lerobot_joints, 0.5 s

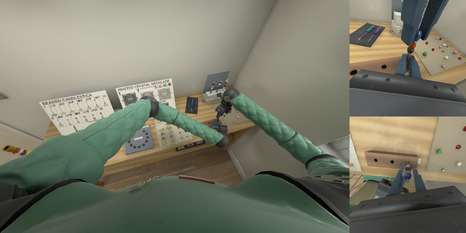R joints 16 51 -32 115 51 -97 8, 611 -358 139, 0 0 -100, 53 -85 0, 29. L joints 60 -9 -120 85 -10 -88 -65, 604 -355 73, 92 -20 -33, -21 -98 0, 9. Torso joints 900. Base. Camera 133 -10 848, 56 -2 -83, -4 -100 0
{"right_j1.pos": 16.2, "right_j2.pos": 50.7, "right_j3.pos": -31.9, "right_j4.pos": 115.4, "right_j5.pos": 51.3, "right_j6.pos": -96.6, "right_j7.pos": 7.7, "right_grip.pos": 26, "left_j1.pos": 59.9, "left_j2.pos": -9.1, "left_j3.pos": -120.2, "left_j4.pos": 84.8, "left_j5.pos": -10.3, "left_j6.pos": -87.8, "left_j7.pos": -65.0, "left_grip.pos": 9, "t1.pos": 900.3, "forward.pos": 0.0, "left.pos": 0.0, "turn_left.pos": 0.0}

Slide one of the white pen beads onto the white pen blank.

{"right_j1.pos": 18.1, "right_j2.pos": 52.8, "right_j3.pos": -29.6, "right_j4.pos": 117.4, "right_j5.pos": 55.2, "right_j6.pos": -99.5, "right_j7.pos": 7.9, "right_grip.pos": 23, "left_j1.pos": 59.8, "left_j2.pos": -9.1, "left_j3.pos": -120.1, "left_j4.pos": 84.7, "left_j5.pos": -9.9, "left_j6.pos": -87.5, "left_j7.pos": -65.1, "left_grip.pos": 0, "t1.pos": 899.9, "forward.pos": 0.0, "left.pos": 0.0, "turn_left.pos": 0.0}
